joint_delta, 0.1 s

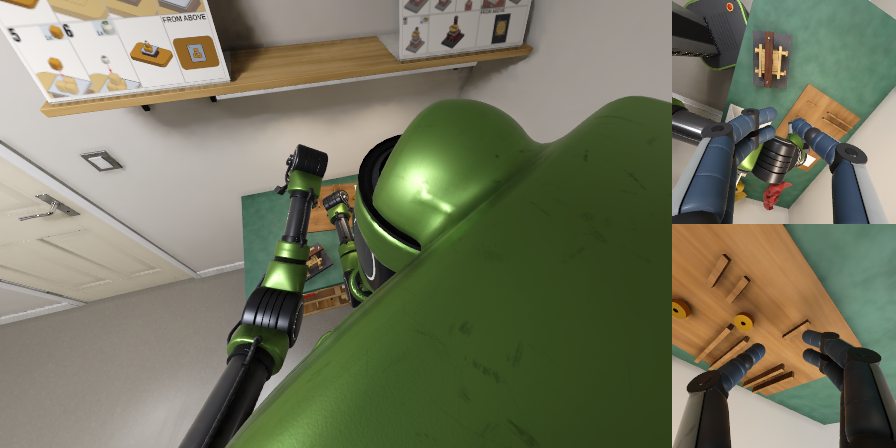R joints 40 3 86 -29 -47 -121, 451 -567 924, 25 -9 -96, -13 98 -12, 41, tips 0 -30 146, 12 28 147, -12 28 147. L joints -63 49 64 -26 -82 -139, 434 -375 1202, -1 0 -100, 94 -33 -1, 16, tips 0 17 146, 12 -16 146, -12 -16 147. Torso joints 809. Base. Head -54 57. Camera 74 -60 1801, 32 -43 -84, -81 -59 0

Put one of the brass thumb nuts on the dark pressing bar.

R514649311445377555500i500500500m500501500 L500500501500499500501t500499500i500500500m500500500 B500500500
